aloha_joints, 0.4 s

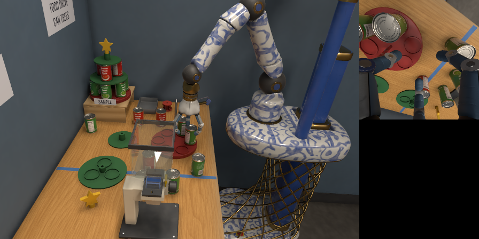R joints -7 21 15 123 -10 37 -59, 413 128 149, 0 -1 -100, 2 100 -1, 69, tips 0 -43 146, 37 22 146, -37 21 146. Torso joints 574. Base. Camera 447 1103 797, 0 -85 -53, -100 -3 5
[-0.125, 0.366, 0.264, 2.142, -0.175, 0.652, -1.035, 0.49, 0.000, -0.043, 0.146, 0.037, 0.022, 0.146, -0.037, 0.021, 0.146, 0.574, 0.000, 0.000, 0.000]

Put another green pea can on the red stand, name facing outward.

[-0.284, 0.523, 0.308, 1.929, -0.244, 0.722, -0.984, 0.49, 0.000, -0.043, 0.146, 0.037, 0.021, 0.147, -0.037, 0.021, 0.146, 0.574, 0.000, 0.000, 0.000]
